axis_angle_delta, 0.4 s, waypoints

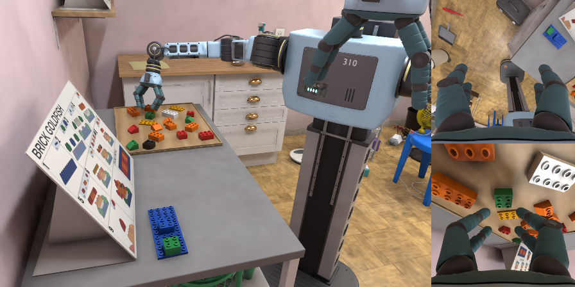R 189 -682 65, 40 16 -90, -37 93 0, 41, tips 18 -28 131, 19 29 131, -19 29 131, -19 -29 131. L 558 164 405, 0 0 -100, 0 -100 0, 112, tips 19 66 131, 19 -66 131, -19 -66 131, -19 66 131. Base. Camera 997 248 511, -72 -52 -45, -60 80 4

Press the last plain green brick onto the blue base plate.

right position: 0.0 0.0 -2.7; rotation: 0.74 -0.15 0.65 0.8; gripper: 3.9; thumb: 0.0 0.0 0.0; index: 0.0 -0.1 0.0; middle: 0.0 -0.1 0.0; ring: 0.0 0.1 0.0
left position: 0.0 0.0 0.0; rotation: -0.55 -0.81 0.21 0.1
base: 0.0 0.0 0.1
